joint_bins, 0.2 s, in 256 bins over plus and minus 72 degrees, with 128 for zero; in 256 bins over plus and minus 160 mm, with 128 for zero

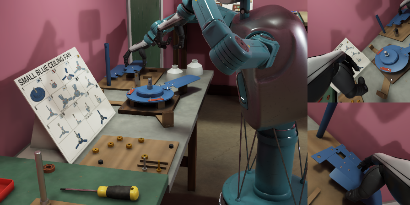R joints 130 62 -121 107 52 -54 73, 646 -348 55, 10 -2 -99, 98 -20 10, 72, tips 15 3 124, 21 90 126, 4 90 125. L joints 127 64 -61 130 94 -96 52, 465 230 273, 0 0 -100, -97 25 0, 11, tips 18 -28 106, 17 -66 108, 6 -43 74. Torso joints 96. Base. Camera 450 1633 616, 5 -93 -36, -100 -5 -2

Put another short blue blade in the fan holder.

128 128 128 128 128 128 128 151 128 128 128 128 128 128 128 128 128 128 128 128 128 128 128 128 30 128 128 128 128 128 128 128 128 128 128 128 128 128
